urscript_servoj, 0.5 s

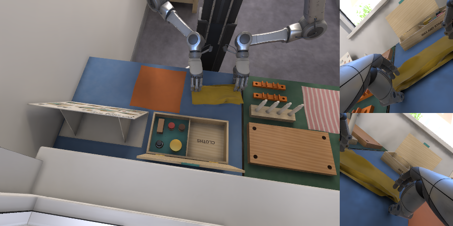R joints -20 22 -54 110 -51 -47 65, 346 -77 25, 29 5 -95, 94 16 30, 48, tips 14 20 134, 26 83 136, 6 84 136, -12 84 132. L joints -3 36 -81 113 -52 -83 101, 311 133 25, 29 5 -96, -94 -16 -29, 48, tips 13 -19 134, 26 -84 135, 6 -82 136, -11 -82 133. Torso joints 882. Base. Camera 941 -139 926, -41 -6 -91, -15 99 1
servoj([-0.3481, 0.3783, -0.9446, 1.9247, -0.8967, -0.8151, 1.1428]) # right
rq_move(138) # right
set_thumb([0.014, 0.020, 0.134]) # right
set_index([0.026, 0.083, 0.136]) # right
set_middle([0.006, 0.084, 0.136]) # right
set_ring([-0.012, 0.084, 0.132]) # right
servoj([-0.0477, 0.6259, -1.4075, 1.9699, -0.9049, -1.4463, 1.7630]) # left
rq_move(138) # left
set_thumb([0.013, -0.019, 0.134]) # left
set_index([0.026, -0.084, 0.135]) # left
set_middle([0.006, -0.082, 0.136]) # left
set_ring([-0.011, -0.082, 0.133]) # left
set_torso([0.882])
set_base([0.000, 0.000, 0.0000])

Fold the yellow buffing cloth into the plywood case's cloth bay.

servoj([-0.2758, 0.4236, -0.9995, 2.0578, -0.7267, -0.9196, 0.9712]) # right
rq_move(116) # right
set_thumb([0.013, 0.014, 0.133]) # right
set_index([0.025, 0.086, 0.136]) # right
set_middle([0.006, 0.087, 0.135]) # right
set_ring([-0.012, 0.086, 0.131]) # right
servoj([-0.0066, 0.6649, -1.4373, 2.0978, -0.8519, -1.4658, 1.6406]) # left
rq_move(117) # left
set_thumb([0.013, -0.014, 0.134]) # left
set_index([0.025, -0.087, 0.135]) # left
set_middle([0.007, -0.087, 0.135]) # left
set_ring([-0.011, -0.087, 0.131]) # left
set_base([0.000, 0.000, 0.0001])
